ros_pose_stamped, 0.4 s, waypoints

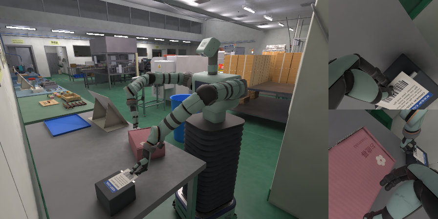R 561 -62 156, 2 -21 -98, 15 97 -21, 54, tips 13 6 105, 18 72 105, 3 73 105. L 676 267 76, 94 32 -14, 13 5 99, 0, tips 13 -34 104, 18 -42 105, 4 -44 104. Base. Camera 807 837 545, -43 -85 -31, -89 45 -1
right_pose: {position: {x: 0.5608, y: -0.0621, z: 0.1564}, orientation: {x: 0.074, y: 0.991, z: -0.106, w: 0.018}}
right_gripper: {position: 0.0539}
right_thumb: {thumb_x: 0.0126, thumb_y: 0.0061, thumb_z: 0.1046}
right_index: {index_x: 0.0179, index_y: 0.0725, index_z: 0.1053}
right_middle: {middle_x: 0.0033, middle_y: 0.0729, middle_z: 0.1050}
left_pose: {position: {x: 0.6758, y: 0.2672, z: 0.0765}, orientation: {x: 0.439, y: 0.614, z: 0.534, w: 0.383}}
left_gripper: {position: 0.0000}
left_thumb: {thumb_x: 0.0129, thumb_y: -0.0341, thumb_z: 0.1040}
left_index: {index_x: 0.0181, index_y: -0.0423, index_z: 0.1055}
left_middle: {middle_x: 0.0035, middle_y: -0.0437, middle_z: 0.1043}
base: {forward: 0.0000, left: 0.0000, turn_left: 0.000}

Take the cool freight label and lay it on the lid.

right_pose: {position: {x: 0.5606, y: -0.0622, z: 0.1566}, orientation: {x: 0.074, y: 0.991, z: -0.106, w: 0.018}}
right_gripper: {position: 0.0543}
right_thumb: {thumb_x: 0.0127, thumb_y: 0.0058, thumb_z: 0.1046}
right_index: {index_x: 0.0179, index_y: 0.0726, index_z: 0.1053}
right_middle: {middle_x: 0.0034, middle_y: 0.0730, middle_z: 0.1050}
left_pose: {position: {x: 0.6742, y: 0.2663, z: 0.1110}, orientation: {x: 0.442, y: 0.616, z: 0.531, w: 0.379}}
left_thumb: {thumb_x: 0.0139, thumb_y: -0.0461, thumb_z: 0.0995}
left_index: {index_x: 0.0169, index_y: -0.0320, index_z: 0.1010}
left_middle: {middle_x: 0.0036, middle_y: -0.0416, middle_z: 0.1030}
base: {forward: 0.0000, left: 0.0001, turn_left: 0.000}
